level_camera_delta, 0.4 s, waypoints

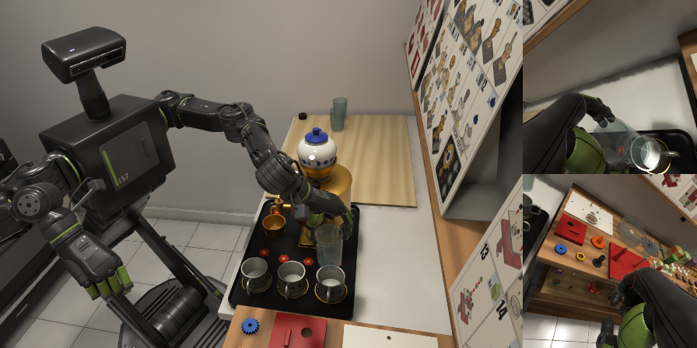R -354 571 487, 0 100 0, 83 0 -56, 8, tips 17 31 106, 18 64 108, 7 43 74, -10 41 66, -22 39 60. L 82 624 636, 0 100 1, -97 0 -25, 58, tips 15 -11 125, 24 -83 125, 7 -83 125, -10 -42 56, -22 -41 51. Base. Camera 827, -7 56 82, 99 12 0

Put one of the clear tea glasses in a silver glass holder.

R500500500500500500501t499500501i500500500m500500500r500500500l500500500 L499536499499498500485t501485499i499507500m500507499r500500501l500500500 B500500500
